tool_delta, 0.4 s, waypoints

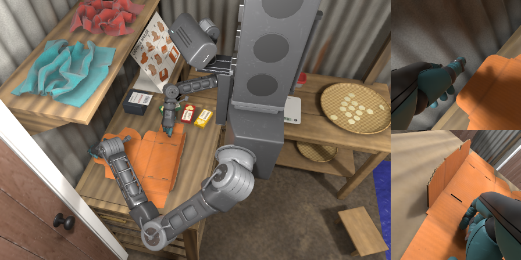R -144 1207 899, -1 100 0, -16 0 -99, 30, tips 15 16 107, 16 77 108, 6 44 74, -10 40 66. L -410 1076 660, -3 100 2, 83 4 -56, 0, tips 64 -96 80, 23 -81 105, 5 -84 111, -13 -78 106. Base. Camera 1216, -1 80 60, 100 2 0

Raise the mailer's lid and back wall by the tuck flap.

R501499507500500500501t499499500i499501501m500499499r500500500 L468469562500499466500t499499500i500500500m500500500r500500500
